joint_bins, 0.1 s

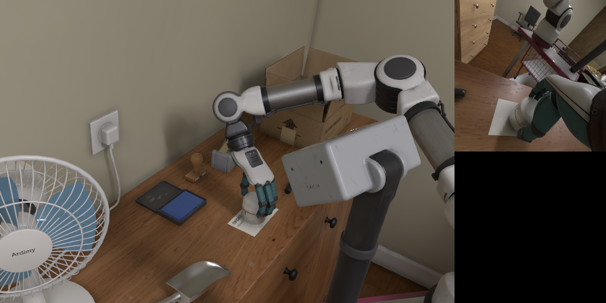R joints 3 71 70 88 -41 96 -131, 692 197 51, 0 -1 -100, -90 -44 0, 71, tips 15 4 124, 21 90 125, 4 90 125, -13 90 122. Camera -189 502 781, 82 -20 -54, -19 -98 8

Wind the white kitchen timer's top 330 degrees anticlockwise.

128 128 128 128 128 128 128 141 128 139 128 128 117 128 128 118 128 128 118 128
